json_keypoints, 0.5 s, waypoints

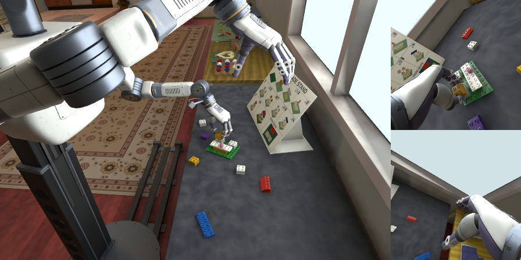R 620 76 491, 0 0 -100, 100 0 0, 96, tips 15 -12 123, 21 106 124, 4 106 125, -13 107 122, -28 104 102. L 442 412 55, 0 -1 -100, -97 26 -1, 25, tips 15 -25 124, 25 -66 125, 6 -66 125, -10 -43 56, -22 -41 51. Base. Camera 663 -511 734, -28 77 -57, 95 31 -6
{"right": {"points": [620.0, 76.2, 610.8, 561.9, 76.3, 490.8, 677.9, 76.3, 490.8], "thumb": [14.9, -12.0, 123.1], "index": [21.1, 105.6, 124.2], "middle": [3.9, 106.3, 125.3], "ring": [-12.6, 106.7, 121.6], "little": [-28.1, 104.4, 102.2]}, "left": {"points": [441.7, 413.4, 175.5, 420.2, 418.4, 55.3, 464.1, 406.5, 55.6], "thumb": [14.9, -25.3, 124.1], "index": [24.9, -65.5, 125.4], "middle": [6.5, -66.1, 124.9], "ring": [-10.1, -42.6, 55.9], "little": [-21.7, -41.5, 51.1]}, "base": [0.0, 0.0, 0.000]}

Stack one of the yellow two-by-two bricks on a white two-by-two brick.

{"left": {"points": [441.1, 414.9, 169.7, 427.5, 417.4, 49.5, 457.5, 409.8, 50.0], "thumb": [18.7, -57.9, 111.5], "index": [21.9, -48.0, 119.5], "middle": [5.5, -50.1, 117.9], "ring": [-10.6, -42.1, 56.3], "little": [-21.0, -40.6, 51.9]}, "base": [0.1, -0.2, 0.000]}
